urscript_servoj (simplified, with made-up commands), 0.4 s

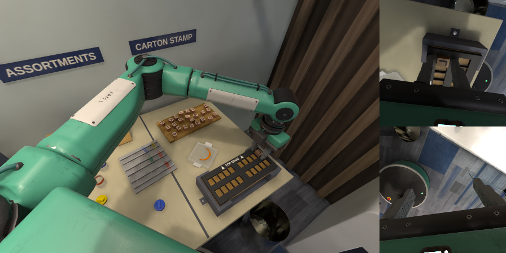R joints 30 124 -22 117 121 -88 12, 346 -531 307, 0 0 -100, 0 -100 0, 110. L joints 91 9 -97 90 91 -83 43, 544 -72 76, -1 0 -100, -62 -79 1, 33. Torso joints 465. Base. Head 22 45. Camera 129 27 558, 65 26 -71, 37 -93 0
right: servoj([0.5309, 2.1583, -0.3766, 2.0480, 2.1181, -1.5338, 0.2022])
right: rq_move(0)
left: servoj([1.5880, 0.1531, -1.6929, 1.5787, 1.5911, -1.4458, 0.7566])
left: rq_move(178)
set_torso([0.465])
set_base([0.000, 0.000, 0.0000])
set_head([0.3767, 0.7915])

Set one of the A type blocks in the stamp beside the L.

right: servoj([0.5360, 2.1524, -0.3993, 2.0619, 2.1036, -1.5154, 0.2068])
left: servoj([1.5883, 0.1508, -1.6905, 1.5778, 1.5892, -1.4501, 0.7578])
set_torso([0.475])
set_base([0.000, 0.000, -0.0002])
set_head([0.3744, 0.7917])
